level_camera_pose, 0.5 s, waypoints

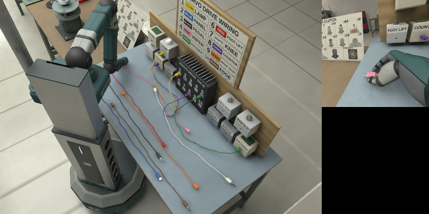R -274 1343 1373, -37 67 64, 89 7 44, 10, tips 15 29 125, 16 66 126, 6 43 74. Base. Camera 2158, 0 80 59, 100 0 0
R431836593463567564589507544010t500500500i500500500m500500500 B500500500

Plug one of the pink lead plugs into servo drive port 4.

R431836593462568563589508544000t501510498i501489498m500500499
